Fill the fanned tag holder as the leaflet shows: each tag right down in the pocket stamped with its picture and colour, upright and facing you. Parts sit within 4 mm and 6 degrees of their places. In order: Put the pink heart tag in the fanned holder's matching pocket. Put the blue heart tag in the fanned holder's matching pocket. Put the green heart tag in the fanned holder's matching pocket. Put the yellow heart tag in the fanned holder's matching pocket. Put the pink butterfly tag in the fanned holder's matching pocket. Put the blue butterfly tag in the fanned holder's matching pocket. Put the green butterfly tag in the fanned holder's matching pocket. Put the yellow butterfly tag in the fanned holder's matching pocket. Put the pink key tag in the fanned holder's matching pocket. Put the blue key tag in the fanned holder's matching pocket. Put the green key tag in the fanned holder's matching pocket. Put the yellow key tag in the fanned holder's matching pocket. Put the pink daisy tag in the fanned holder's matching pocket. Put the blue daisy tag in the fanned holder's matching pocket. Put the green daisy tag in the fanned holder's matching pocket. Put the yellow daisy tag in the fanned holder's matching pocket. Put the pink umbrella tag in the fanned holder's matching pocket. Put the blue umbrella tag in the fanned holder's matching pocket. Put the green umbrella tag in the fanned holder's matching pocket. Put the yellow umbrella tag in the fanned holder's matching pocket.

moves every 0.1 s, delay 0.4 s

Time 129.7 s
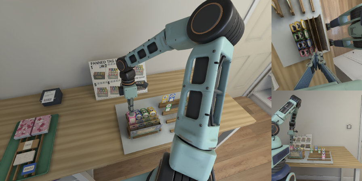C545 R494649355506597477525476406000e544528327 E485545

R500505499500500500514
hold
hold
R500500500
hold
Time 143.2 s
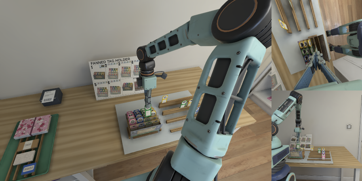C545 R516642362506597477526476406000e554524318 E485545

R500501500
R500506501
R500511502
R500514501500500501500
R500515498
R501520495e504509508
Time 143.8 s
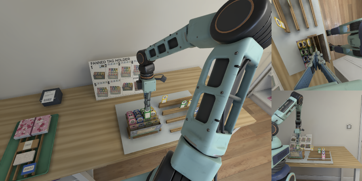C545 R516643361506597477526477406000e554524319 E485545

R502525494e504511510
R502524494e502510510
R501520495
R500512497
R500505499500500500514
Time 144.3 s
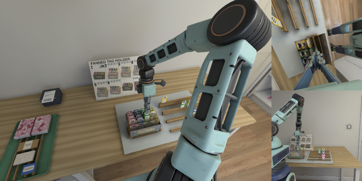C545 R516652361505597477526477406000e555528323 E485545

R500501500
hold
hold
hold
hold
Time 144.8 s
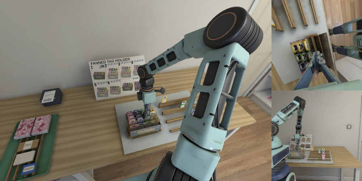C545 R516661358505597477526477406003e556532326 E485545

R500487503
R502474509501500500500
R512476521503500500500
R524485533505500501500
R533495539505500502500
R536500541506500502500
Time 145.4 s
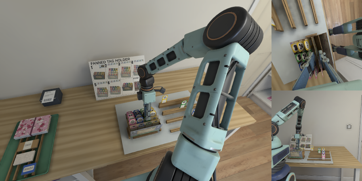C545 R516659359505597477526477406020e556531325 E485545

R536503541507500501500e519514502
R536503541508500501500
R537503542508500501500
R534503539507500501500
R526506531506500501500
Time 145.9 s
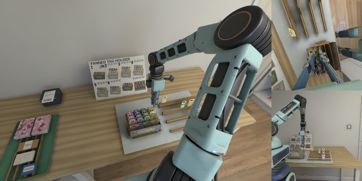C545 R531652378502599487526486404020e563533323 E485545

R517508521505500501500
R508506511
hold
R500500500
hold
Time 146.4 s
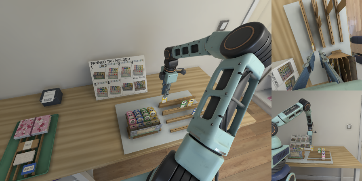C545 R548653397500600497526497404020e570540325 E485545

R500501500
R500507500
R499514500
R500516501
R500514501
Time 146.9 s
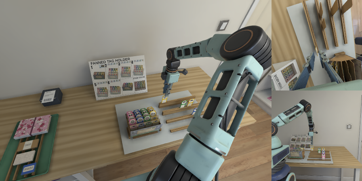C545 R550655400500600500526500403020e571541326 E485545

R500508500
hold
hold
R500500500500500500480
hold
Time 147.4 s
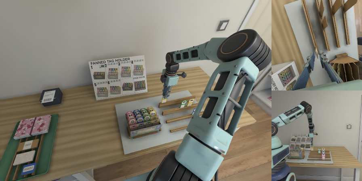C545 R550662400500600500526500403020e571545328 E485545

hold
hold
hold
hold
R500488500
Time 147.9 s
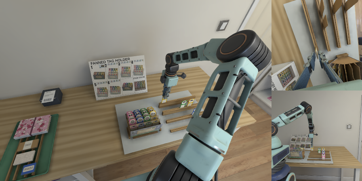C545 R550662400500600500526500403004e571545328 E485545

R500474499
R498462497e498482486
R494457493499500499500e496480485
R488460484496500499500e492478485
R482467474494500499500
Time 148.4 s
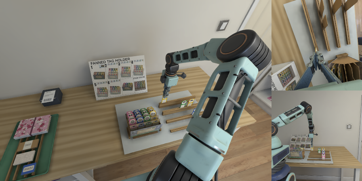C545 R550660400500600500526500403000e571544327 E485545

R476479466492500499500
R472488461491500498500
R471494460491500498500
R472497460491500499500
R474504460492500499500
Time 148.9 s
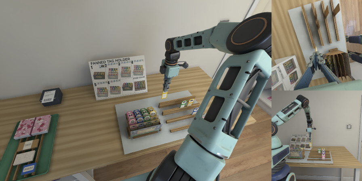C545 R544638391501600495526495404000e565530318 E485545

R478511464493500499500
R486518474495500499500
R495520487e504507508
R499514495e506507506
Re502502502
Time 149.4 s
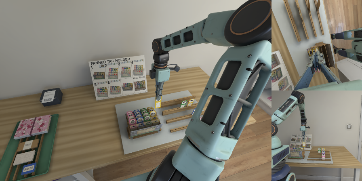C545 R530636372505598482526482405000e559524315 E485545

hold
R500499500500500500500
R500501501
R499506502
R499511502
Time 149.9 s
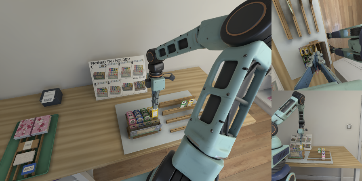C545 R526644364505597478526477406000e559526317 E485545

R499514501
R500515498
R501520495
R502525494
R502525494
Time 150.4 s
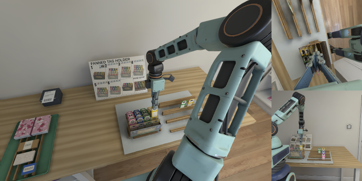C545 R526646365506597477526477406000e559527319 E485545

R501520495
R501512497
R500506499500500500514
R500501500500500500500
R500500500
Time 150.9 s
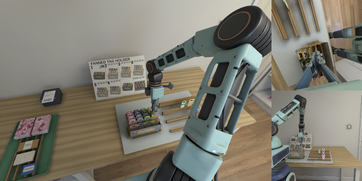C545 R527659362505597478526477406000e560532323 E485545

hold
hold
hold
hold
hold
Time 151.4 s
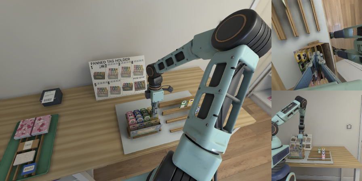C545 R527661361505597477526477406000e561533324 E485545

hold
hold
R501487503
R505475506
R523478505502500500500
R542490503504500501500e520492476
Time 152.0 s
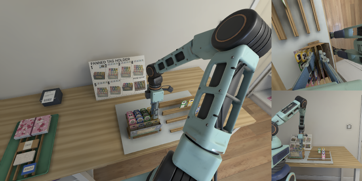C545 R527661361505597478526477406020e561533324 E485545

R553500501504500502500
R555505500504500501500
R553508500505500501500
R554509499505500501500
R555509498505500501500
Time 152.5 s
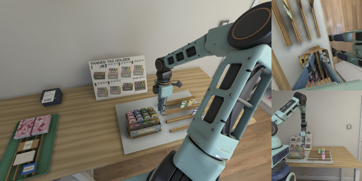C545 R540653363504598482526481405020e564528316 E485545

R555508499505500500500e524508481
R554508499505500500500
R554508499504500501500
R554508500504500501500
R552509500505500500500
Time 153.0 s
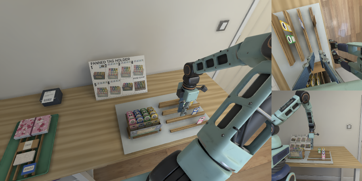C545 R573658363502600491526491404020e580530303 E485545

R540510499504500500500
R526510499503500500500
R513507500
hold
hold
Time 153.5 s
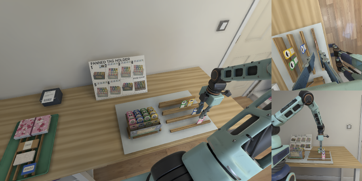C545 R600662363499600499526499404020e591538295 E485545

hold
hold
hold
R500507501
R500514501
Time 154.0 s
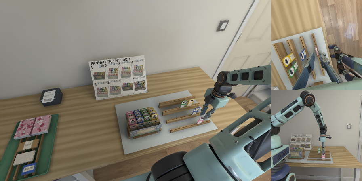C545 R603664363500600500526500404020e593539294 E485545

R500517501
R500514501
R500508501
hold
hold
R500500500500500500480
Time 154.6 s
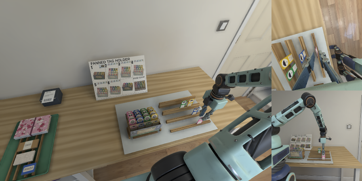C545 R603669363500600500526500403020e594542296 E485545

hold
hold
hold
hold
hold
hold
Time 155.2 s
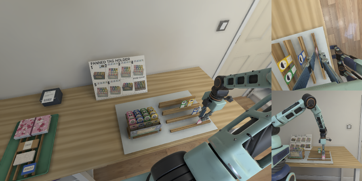C545 R603671363500600500526500404007e595543297 E485545

hold
R499486500e499494493
R499471500e495486488
R495458499e488478486
R487453497e483473484
R473458495
